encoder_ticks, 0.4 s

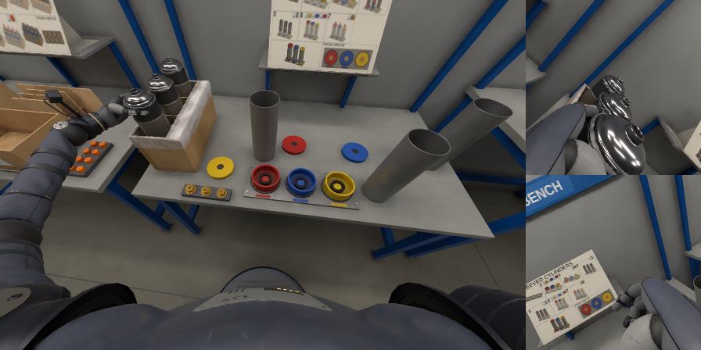R joints 109 82 -58 113 81 -76 99, 500 -360 1311, 61 61 -50, 71 -71 0, 38, tips 15 10 125, 15 83 125, 6 44 74, -10 40 66, -22 39 60. L joints 37 55 -25 63 138 -42 6, 674 408 991, 34 -94 -10, -94 -34 2, 89, tips 7 3 123, 21 -100 123, 3 -101 126, -13 -103 122, -28 -109 99. Torso joints 645. Base. Head 0 55. Camera 125 2 1345, 57 0 -82, 0 -100 0
3287,2977,1382,3332,2969,1182,3176,38,15,10,125,15,83,125,6,44,74,-10,40,66,-22,39,60,2472,2674,1762,2767,3617,1568,2115,89,7,3,123,21,-100,123,3,-101,126,-13,-103,122,-28,-109,99,645,0,0,2048,2047,2674

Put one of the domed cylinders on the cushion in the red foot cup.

3287,2984,1384,3335,2973,1184,3174,38,15,10,125,15,83,125,6,44,74,-10,40,65,-21,39,60,2531,2731,1725,2826,3597,1589,2207,74,16,-45,119,22,-68,124,4,-87,126,-12,-98,122,-29,-106,101,645,0,0,2048,2048,2674
